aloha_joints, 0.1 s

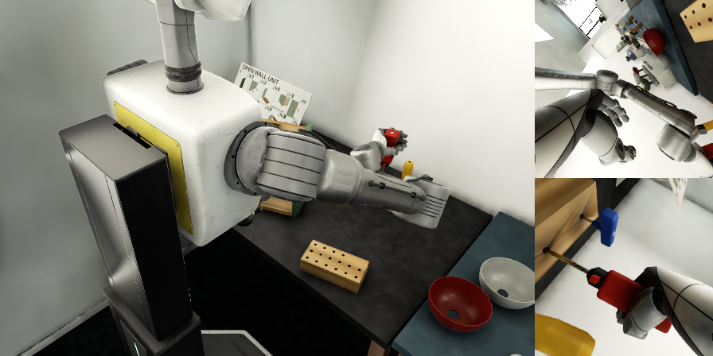R joints 54 31 -82 72 -37 -50 36, 816 -106 970, 85 -49 -17, 50 86 2, 0, tips 18 43 129, 23 57 132, 6 50 130, -12 57 129. L joints 5 22 -70 118 -86 -33 4, 399 -78 1051, 99 -7 13, 8 99 -15, 44, tips 14 -21 134, 25 -81 136, 6 -81 135, -11 -82 131. Torso joints 821. Base. Camera -346 -609 1736, 56 55 -61, 70 -71 0
[0.086, 0.387, -1.225, 2.058, -1.501, -0.576, 0.076, 0.42, 0.014, -0.021, 0.134, 0.025, -0.081, 0.136, 0.006, -0.081, 0.135, -0.011, -0.082, 0.131, 0.941, 0.533, -1.440, 1.250, -0.653, -0.881, 0.625, 0.00, 0.018, 0.043, 0.129, 0.023, 0.057, 0.132, 0.006, 0.050, 0.130, -0.012, 0.057, 0.129, 0.821, 0.000, 0.000, 0.000]

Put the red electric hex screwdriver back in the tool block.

[0.084, 0.387, -1.227, 2.060, -1.504, -0.577, 0.076, 0.42, 0.014, -0.020, 0.134, 0.026, -0.081, 0.135, 0.006, -0.081, 0.135, -0.011, -0.082, 0.131, 0.937, 0.532, -1.439, 1.248, -0.666, -0.885, 0.631, 0.00, 0.017, 0.060, 0.123, 0.022, 0.046, 0.127, 0.006, 0.049, 0.130, -0.011, 0.055, 0.129, 0.821, 0.000, 0.000, 0.000]
